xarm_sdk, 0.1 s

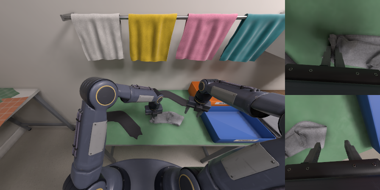R 396 -313 113, 0 0 -100, -39 -92 0, 60. L 427 -72 16, 0 0 -100, 13 -99 0, 7. Base. Head 0 45. Camera 53 -1 622, 71 0 -71, 0 -100 0
right.set_servo_cartesian([395.9, -312.7, 112.9, -179.9, 0.0, -23.0])
right.set_gripper_position(460)
left.set_servo_cartesian([426.9, -72.2, 16.2, 180.0, 0.1, 7.7])
left.set_gripper_position(58)
base.move(0.0, 0.0, 0.0)
head.move(0.1, 45.1)

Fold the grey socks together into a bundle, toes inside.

right.set_servo_cartesian([396.0, -312.9, 112.7, -179.9, 0.0, -23.0])
left.set_servo_cartesian([426.5, -74.0, 13.4, 180.0, 0.2, 7.7])
left.set_gripper_position(48)
base.move(-0.1, 0.1, 0.0)
